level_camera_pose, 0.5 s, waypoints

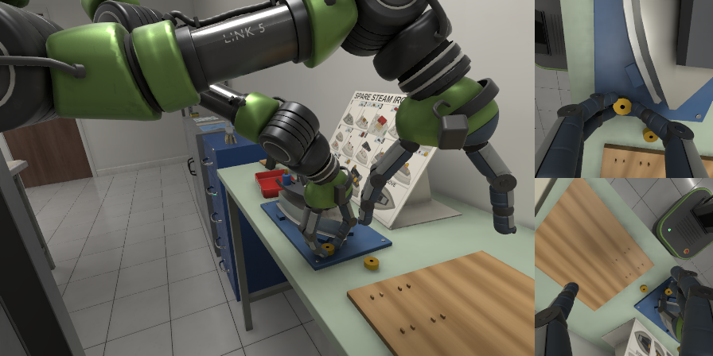R 178 171 298, 0 100 0, -94 0 34, 126, tips 0 -73 145, 12 71 147, -12 72 147. L 92 315 464, 0 100 0, 93 1 36, 17, tips 0 17 145, 12 -16 147, -12 -17 146. Base. Camera 344, -3 35 94, 100 8 0
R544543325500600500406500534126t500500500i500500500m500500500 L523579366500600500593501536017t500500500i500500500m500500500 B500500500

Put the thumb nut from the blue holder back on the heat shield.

R545543325 L523574366500600500593500536002t500491497i500507497m500506498
